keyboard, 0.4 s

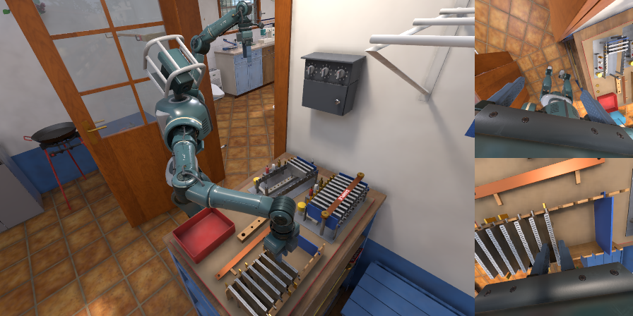R 80 666 406, 1 100 1, 74 -1 68, 19. L 29 235 1233, 0 100 0, 14 0 -99, 110. Base. Camera 1683, -5 57 82, 100 9 0

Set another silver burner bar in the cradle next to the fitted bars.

R> d1 f27 s1 k1 j1
